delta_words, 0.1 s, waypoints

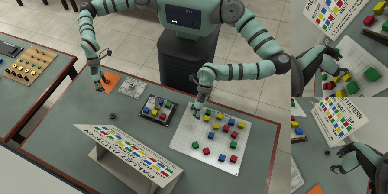R -304 860 662, 15 99 -1, -11 0 -99, 38, tips 13 14 104, 18 65 105, 3 64 105. L 156 935 523, 9 99 -6, 42 1 91, 38, tips 13 -14 104, 18 -64 105, 4 -64 106. Base. Camera 1008, -9 83 56, 99 11 0

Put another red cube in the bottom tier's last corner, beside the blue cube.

R right 0 tipaway 0 close 1t499500500i500500500m500500500 L right 65 down 3 near 34 tipaway 0 open 1t500500500i500500500m500499500 B500501500
